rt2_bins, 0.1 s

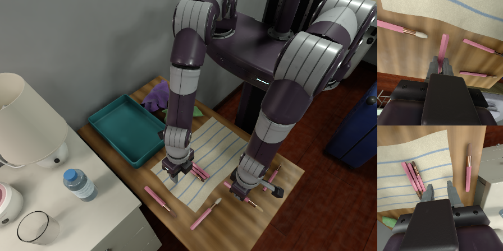R 498 18 76, 6 0 -100, 100 0 6, 35. L 401 208 50, 0 0 -100, -100 -2 0, 14. Base. Camera 706 275 790, -43 -42 -80, -68 73 -2

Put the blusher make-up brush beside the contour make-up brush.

0 143 126 126 128 125 128 160 129 126 132 128 128 126 222 128 128 128
